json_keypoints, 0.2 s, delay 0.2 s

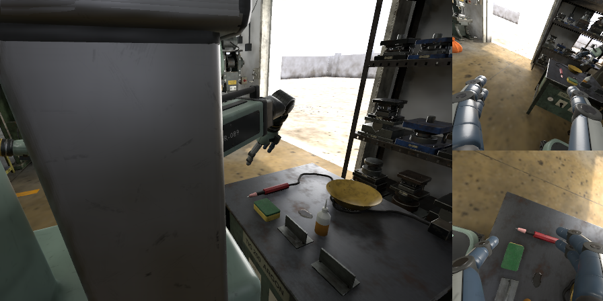R 338 -581 223, 50 -3 -87, 32 -92 21, 94, tips 0 -57 146, 12 54 147, -12 54 147. L 640 84 262, 22 -94 -27, -92 -29 26, 126, tips 0 75 145, 12 -74 147, -12 -74 147. Camera -293 -175 540, 85 -36 -37, -40 -92 -3
{"right": {"points": [278.9, -577.8, 327.6, 319.8, -528.2, 211.3, 356.8, -633.4, 235.5], "thumb": [0.0, -57.3, 145.7], "index": [11.5, 53.9, 146.6], "middle": [-11.5, 53.9, 146.6]}, "left": {"points": [613.7, 196.4, 294.3, 572.6, 62.8, 281.0, 707.2, 104.9, 243.0], "thumb": [0.0, 75.2, 145.4], "index": [11.5, -74.1, 146.5], "middle": [-11.5, -74.1, 146.5]}}

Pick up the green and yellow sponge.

{"right": {"points": [203.4, -595.5, 222.3, 274.3, -542.9, 125.3, 287.5, -647.5, 136.1], "thumb": [0.0, -52.5, 145.8], "index": [11.5, 49.0, 146.5], "middle": [-11.5, 49.0, 146.5]}, "left": {"points": [613.8, 196.5, 294.1, 572.7, 62.9, 281.0, 707.3, 105.0, 242.9]}}
